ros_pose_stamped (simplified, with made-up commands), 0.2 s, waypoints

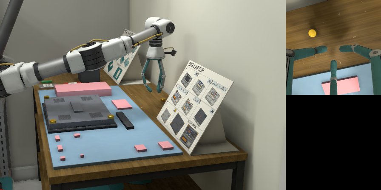R 815 -166 79, 2 -1 -100, -69 -72 -1, 34, tips 0 -23 200, 20 11 199, -20 12 200. Base. Camera 228 -1886 553, 28 92 -27, 96 -29 1
pose: {position: {x: 0.8151, y: -0.1665, z: 0.0786}, orientation: {x: 0.928, y: -0.374, z: 0.011, w: 0.000}}
gripper: {position: 0.0336}
thumb: {thumb_x: 0.0000, thumb_y: -0.0233, thumb_z: 0.1995}
index: {index_x: 0.0200, index_y: 0.0114, index_z: 0.1993}
middle: {middle_x: -0.0198, middle_y: 0.0121, middle_z: 0.1997}
base: {forward: 0.0000, left: 0.0000, turn_left: 0.000}

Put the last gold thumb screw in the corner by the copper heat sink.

pose: {position: {x: 0.8523, y: -0.1330, z: 0.0764}, orientation: {x: 0.978, y: -0.207, z: 0.018, w: -0.006}}
gripper: {position: 0.0334}
thumb: {thumb_x: 0.0000, thumb_y: -0.0232, thumb_z: 0.1990}
index: {index_x: 0.0200, index_y: 0.0110, index_z: 0.1993}
middle: {middle_x: -0.0198, middle_y: 0.0120, middle_z: 0.1997}
